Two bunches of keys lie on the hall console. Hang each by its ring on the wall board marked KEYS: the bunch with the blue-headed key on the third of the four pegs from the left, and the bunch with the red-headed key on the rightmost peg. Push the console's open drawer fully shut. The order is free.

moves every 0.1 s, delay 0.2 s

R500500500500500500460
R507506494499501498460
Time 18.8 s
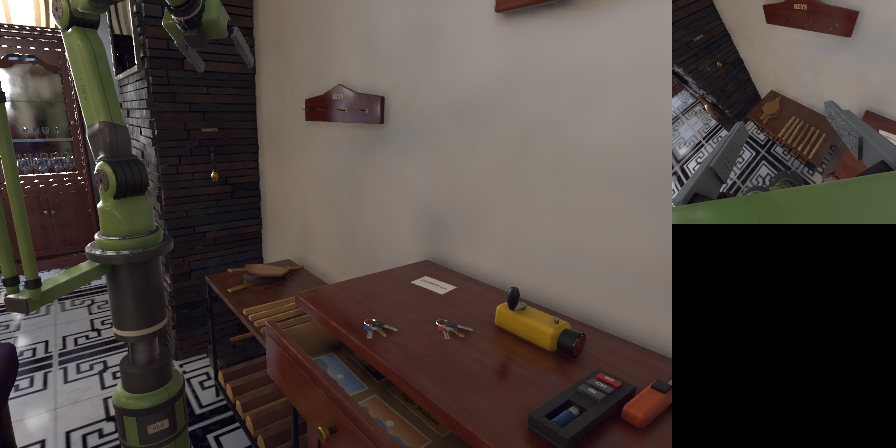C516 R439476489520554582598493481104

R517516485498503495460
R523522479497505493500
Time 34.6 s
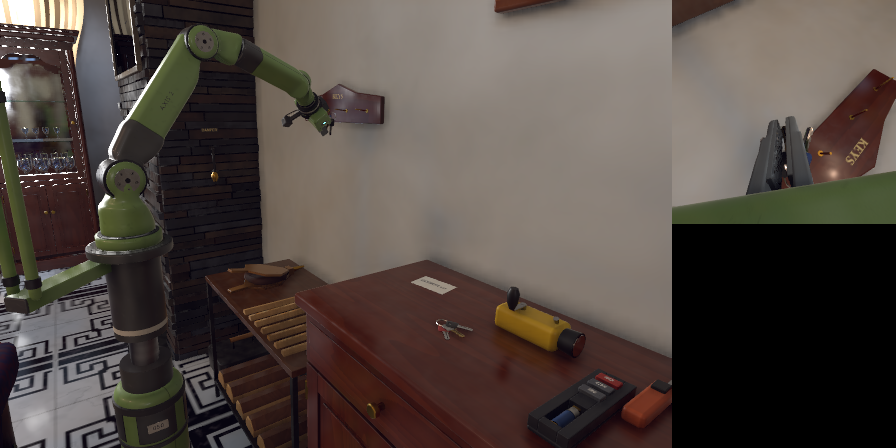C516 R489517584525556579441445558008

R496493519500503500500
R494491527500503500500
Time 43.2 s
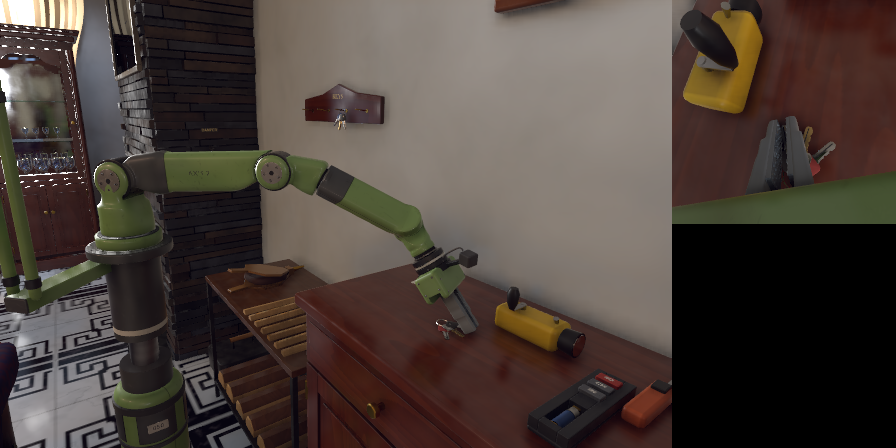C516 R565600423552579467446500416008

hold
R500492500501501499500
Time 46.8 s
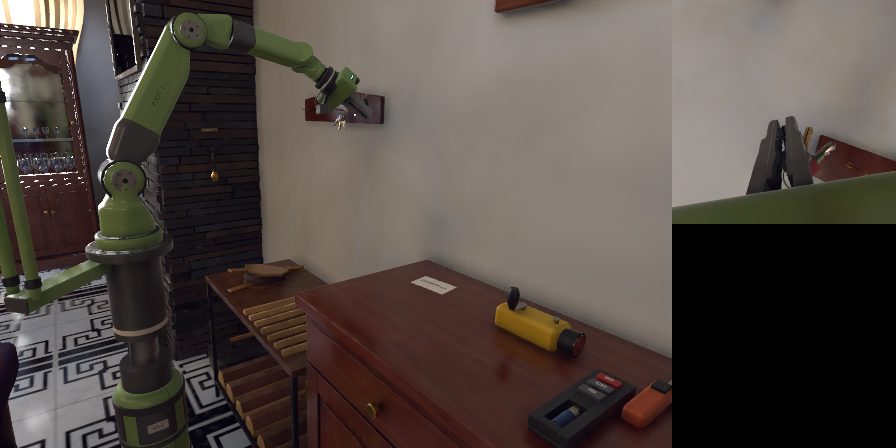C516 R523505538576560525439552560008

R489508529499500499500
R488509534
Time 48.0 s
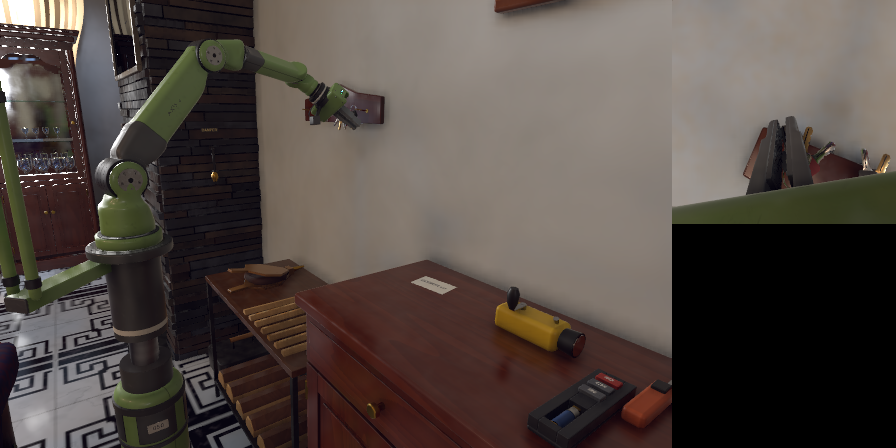C516 R518512568576560525439553560008

R512502507
R509502506
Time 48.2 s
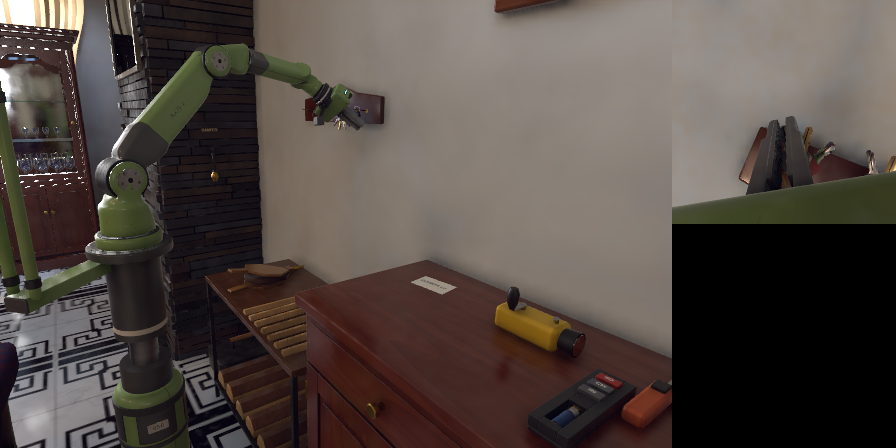C516 R521513570576560525439553560008

R506503504
R504504502500500499500
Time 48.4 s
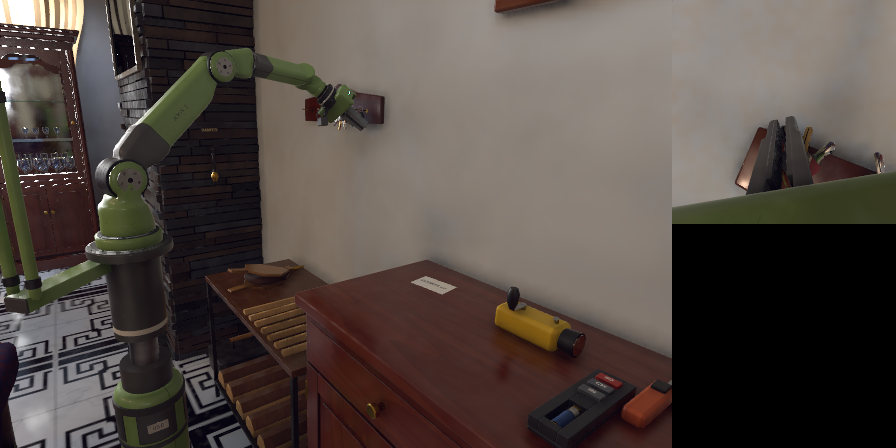C516 R523513571576560525439553560008

hold
hold
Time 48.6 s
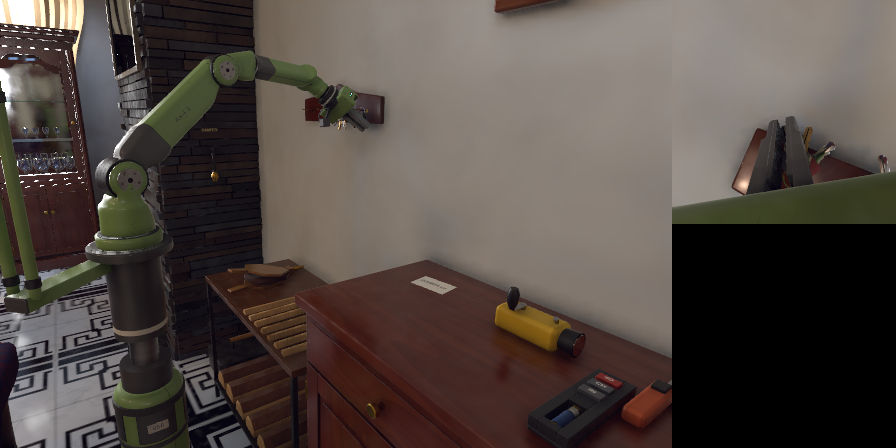C516 R524514572576560525439553560008

hold
R500500500500500500511
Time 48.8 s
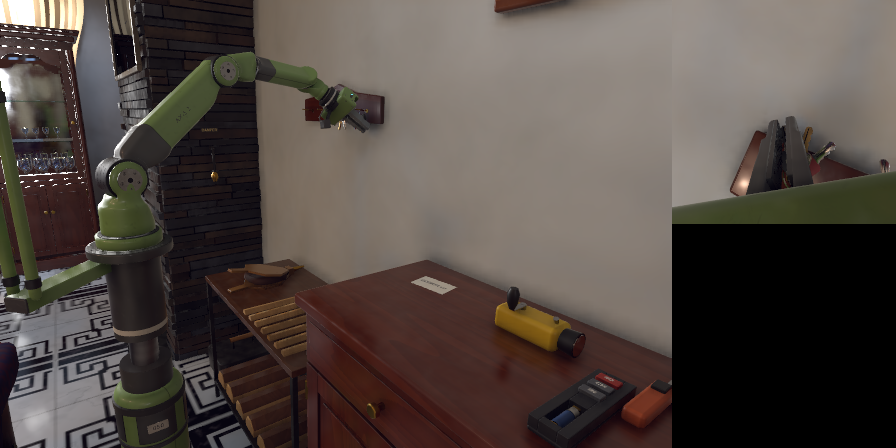C516 R525514572577559525440553560008

hold
hold
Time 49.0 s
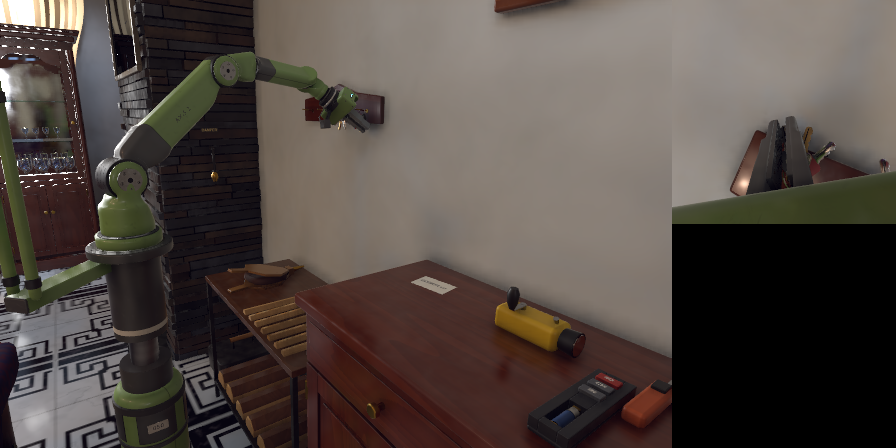C516 R525514572577559525440553560008

hold
hold
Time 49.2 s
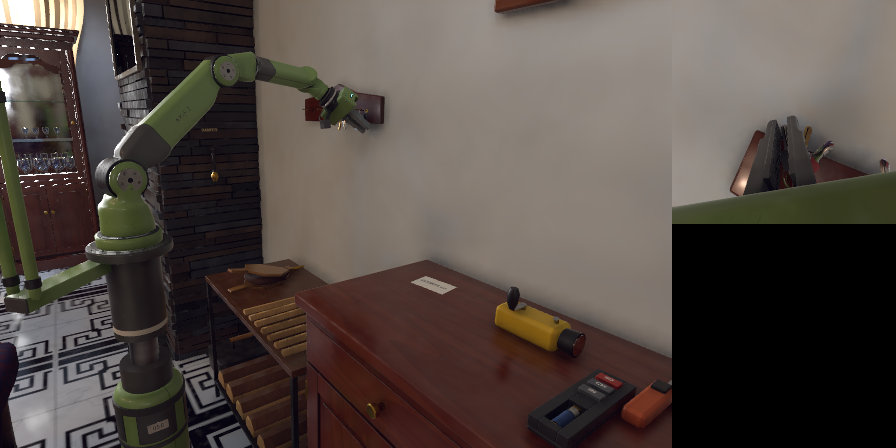C516 R525514572577559525440553560016

hold
hold
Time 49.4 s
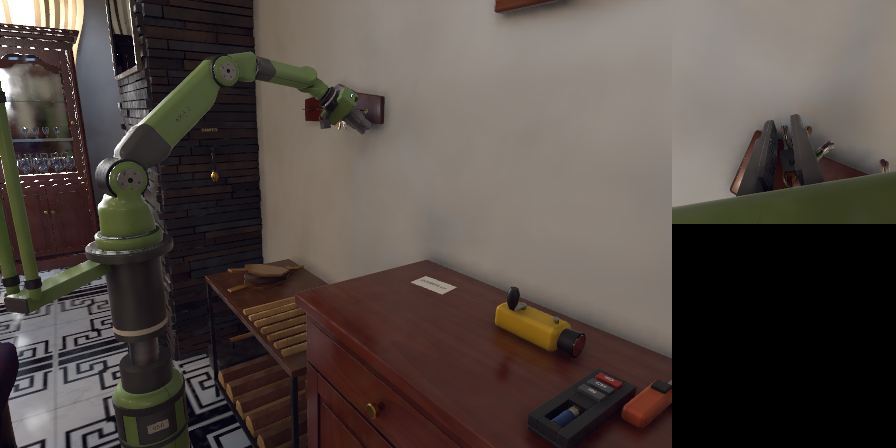C516 R525514572577559525440553560019

R499500499
R493500495
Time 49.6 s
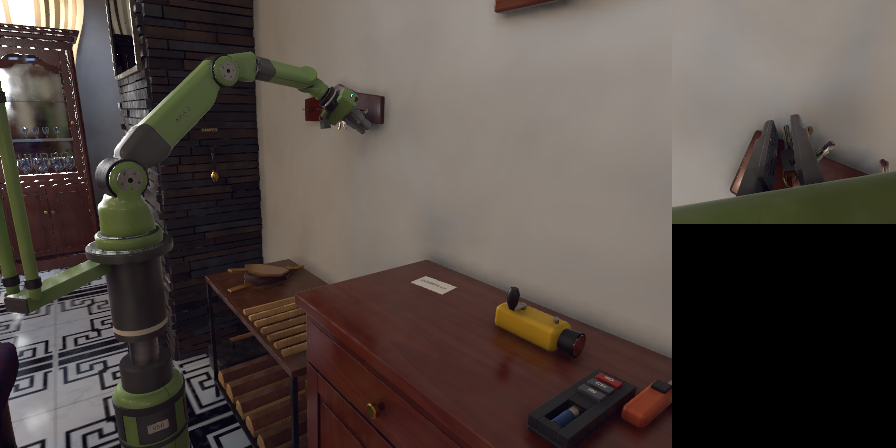C516 R525514572577559525440553560019

R488499490
R483499486
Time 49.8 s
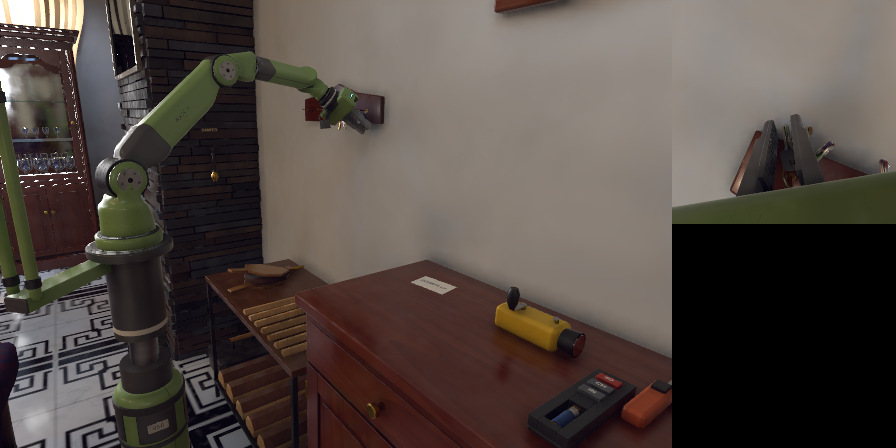C516 R524514572577559525440553560019

R480499483
R478498481
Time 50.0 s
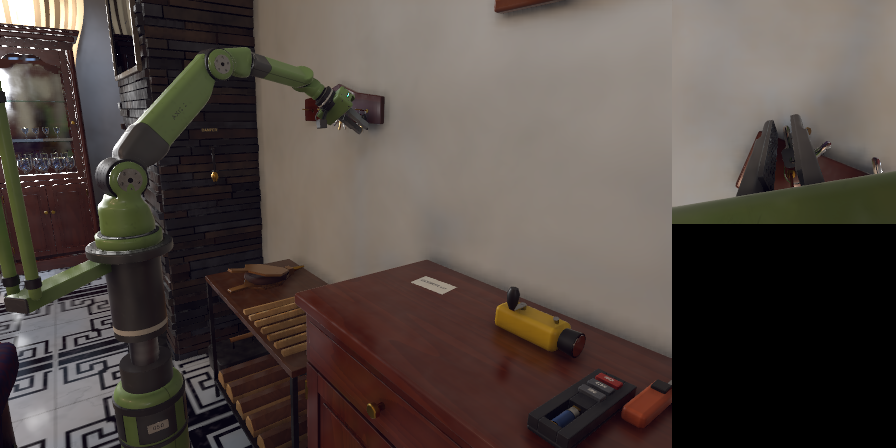C516 R521514569577559525440553560019

R476497479
R475496477
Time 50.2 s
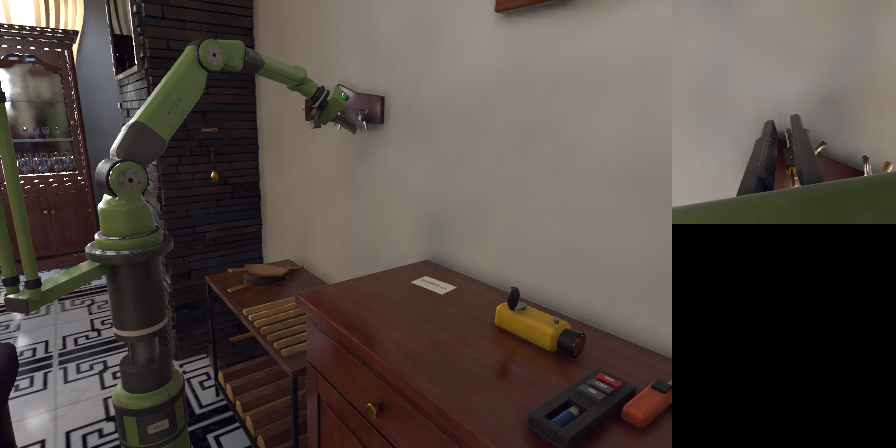C516 R517514566577559525440553560019

R473496476
R474496477
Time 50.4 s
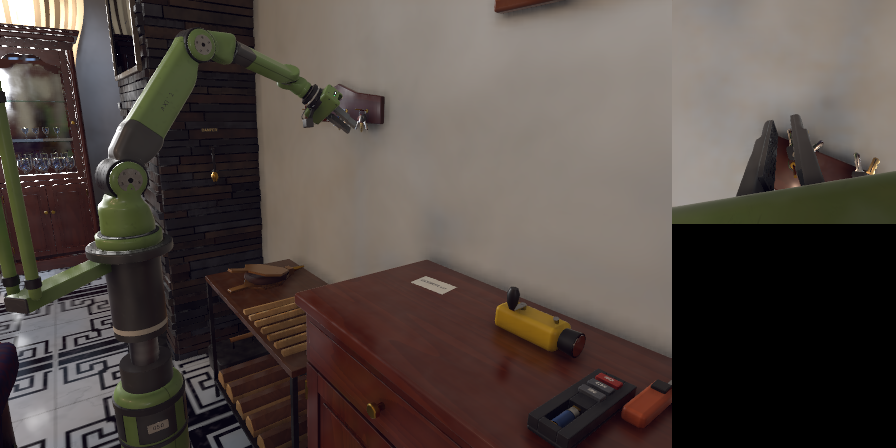C516 R512513561577559525440553560019

R475496479
R480496483
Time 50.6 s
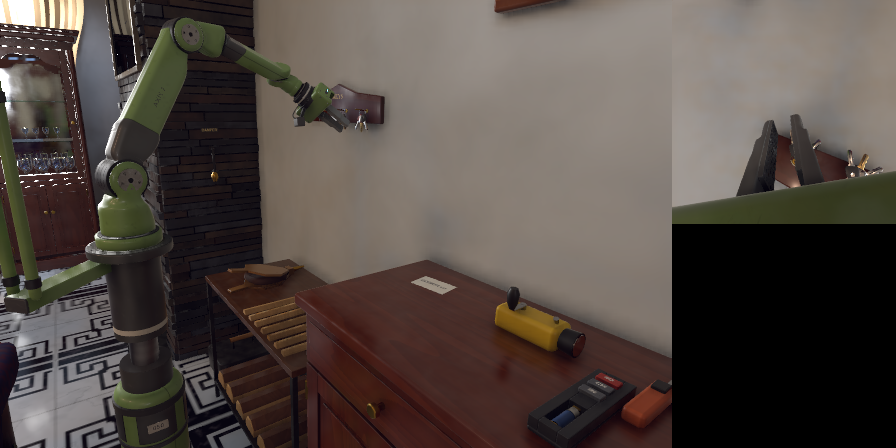C516 R506512556577559525440553560019

R486497487
R493499493
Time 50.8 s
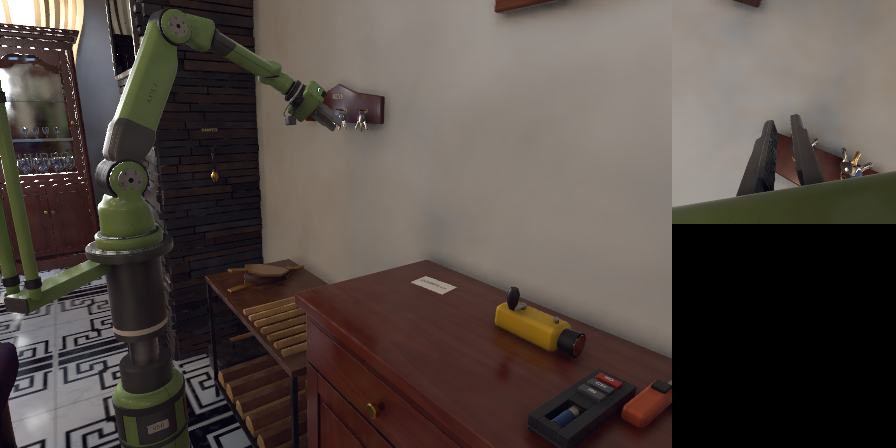C516 R502511552577559525440553560019

R497500498
hold
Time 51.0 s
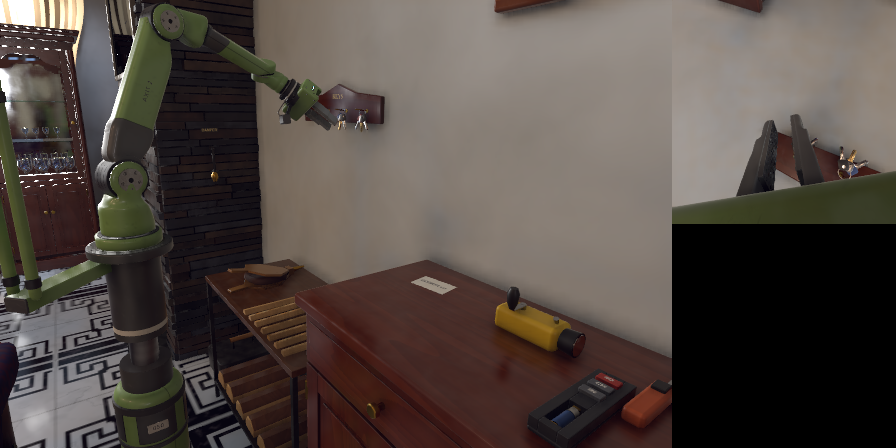C516 R499511550577559525440553560019

hold
R501500500500500501540
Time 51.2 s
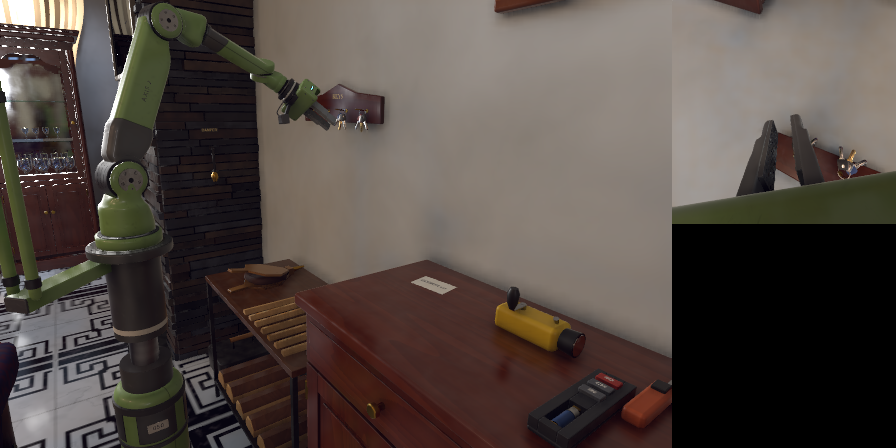C516 R498511549577559525440553560019

R501500500500500501540
R500500500500500500540
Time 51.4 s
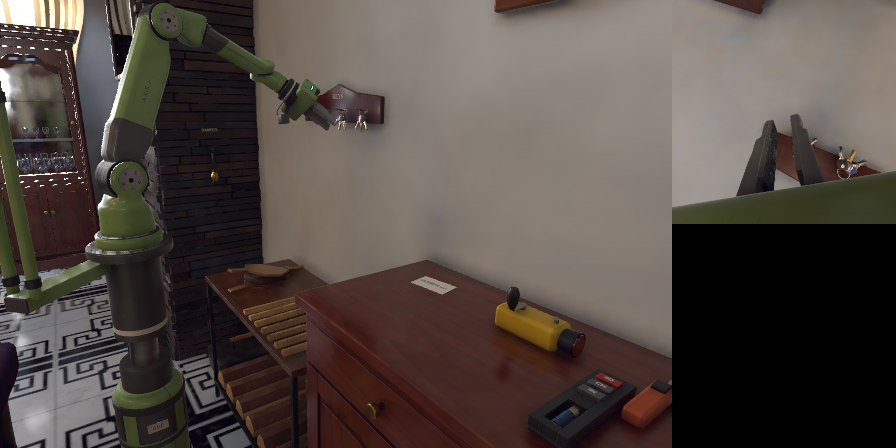C516 R498511549577559525440553559019

R500500500499500500540
R500500500500500500540
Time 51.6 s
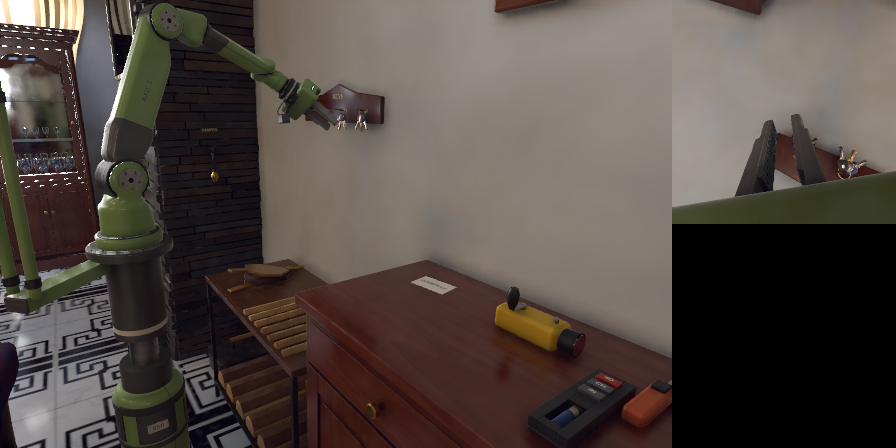C516 R499511549576560525439553560025

R500500500500500500540
R500500499500500500540
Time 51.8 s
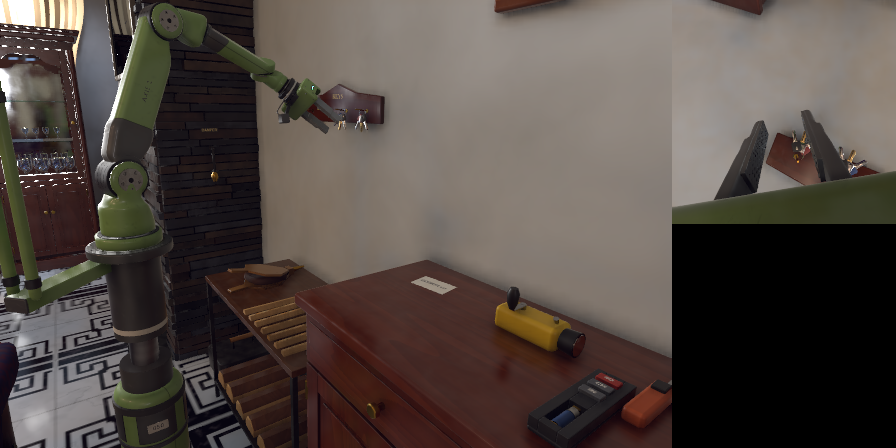C516 R499511549576560524439553559051

R500500500500500500531
R500500500
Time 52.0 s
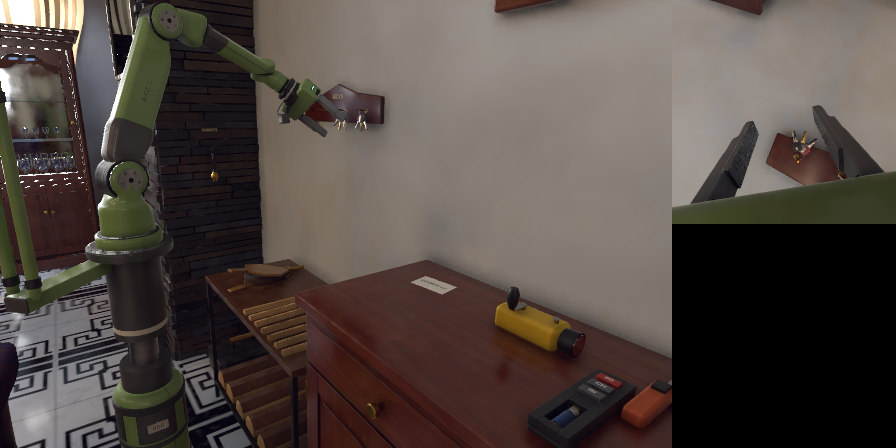C516 R499511549576560525439553559080

hold
hold
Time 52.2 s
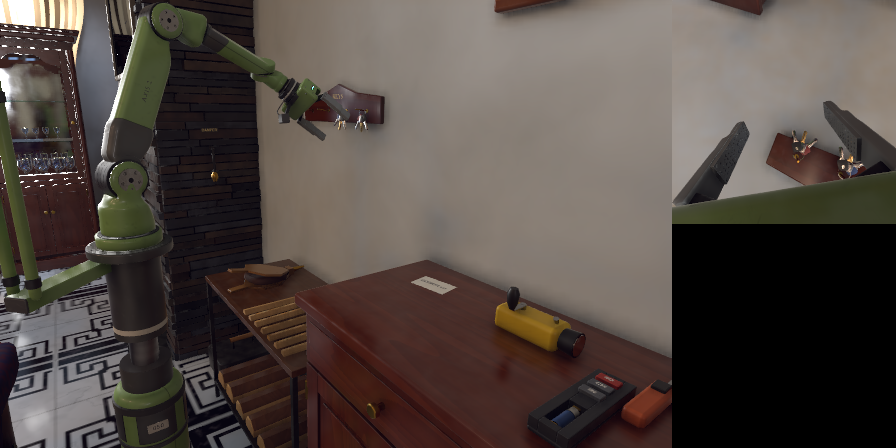C516 R499511549576560525439553559104

hold
hold
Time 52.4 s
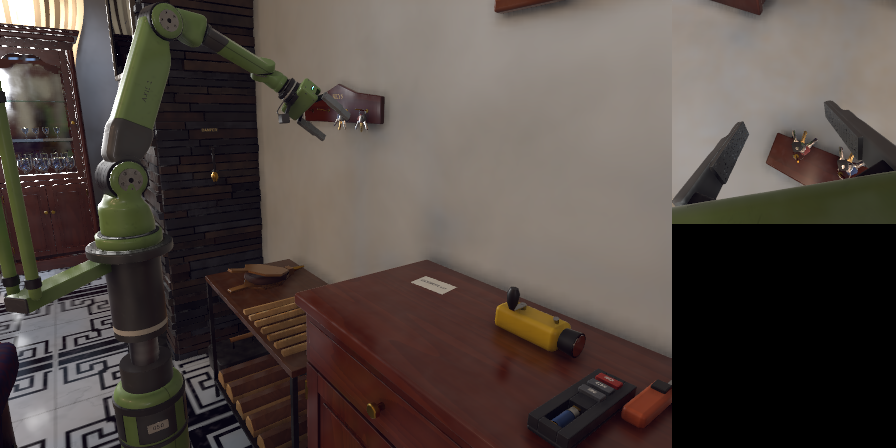C516 R498511549576560525439553559104

hold
hold
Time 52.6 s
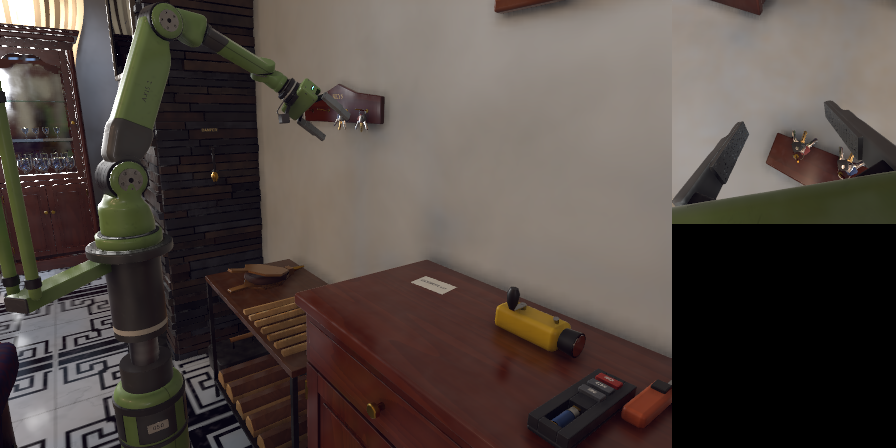C516 R498511549576560525439553559104

hold
hold
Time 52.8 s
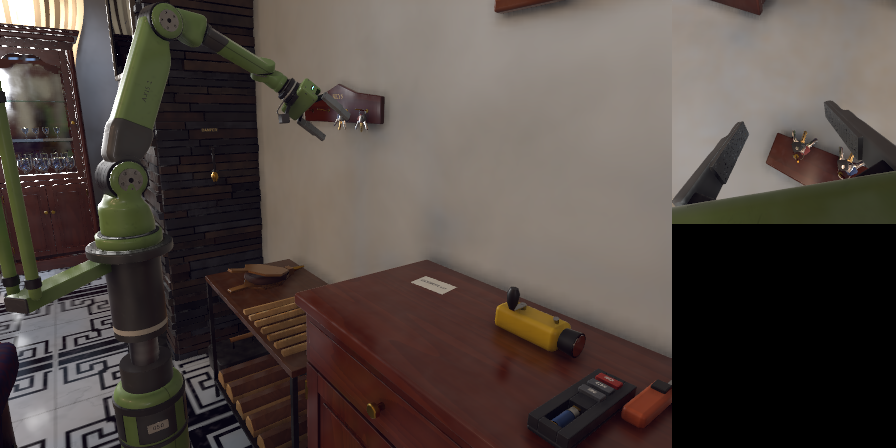C516 R498511549576560525439553559104

hold
hold
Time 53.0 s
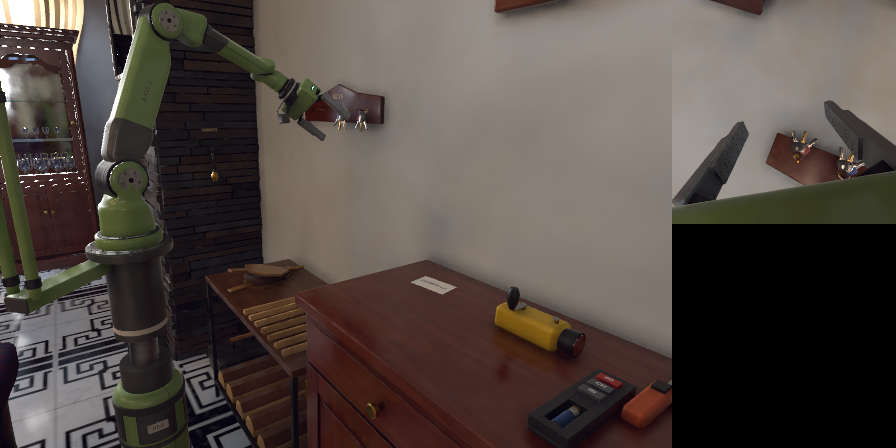C516 R498511549576560525439553559104

hold
hold
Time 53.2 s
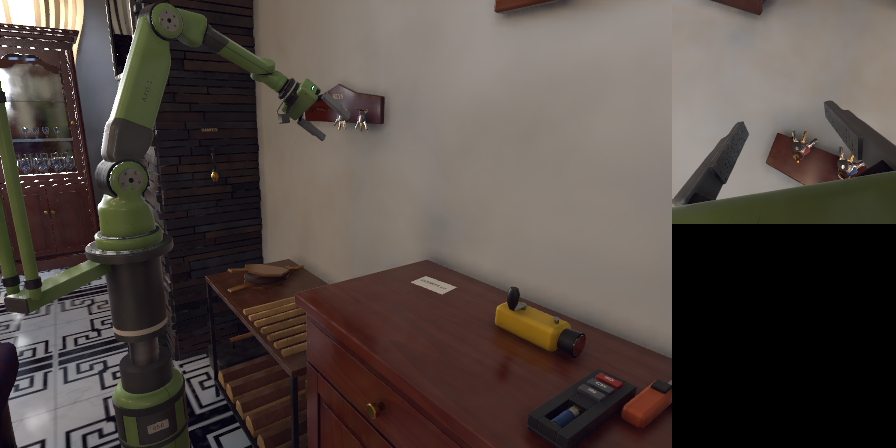C516 R498511549576560525439553559104

hold
hold
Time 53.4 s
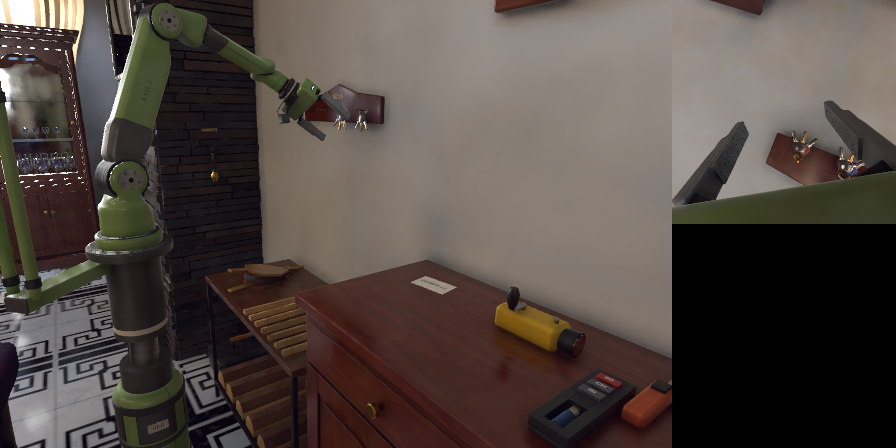C516 R498511549576560525439553559104

hold
hold
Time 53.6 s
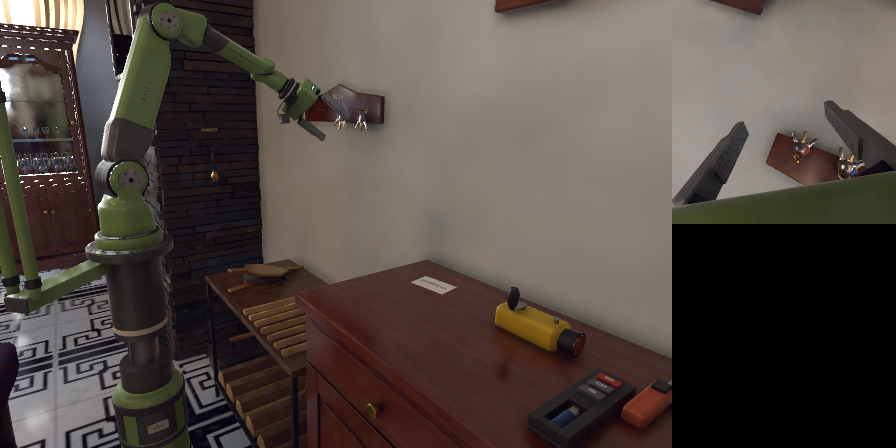C516 R498511549576560525439553559104

done
